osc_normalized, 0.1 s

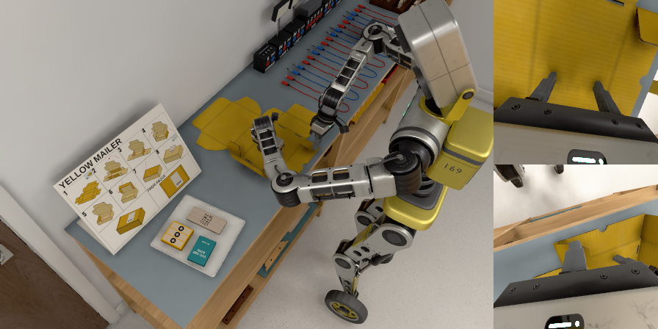R 352 -4 41, 3 27 -96, 8 96 27, 0. L 489 93 17, -2 -29 -96, -100 8 0, 70. Base. Camera 70 925 1184, 32 -50 -80, -85 -53 0

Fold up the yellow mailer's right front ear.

[-0.042, -0.043, 0.005, -0.092, 0.007, 0.000, 1.00, 0.000, 0.000, 0.000, 0.000, 0.000, 0.000, -0.27, 0.000, 0.000, 0.000]
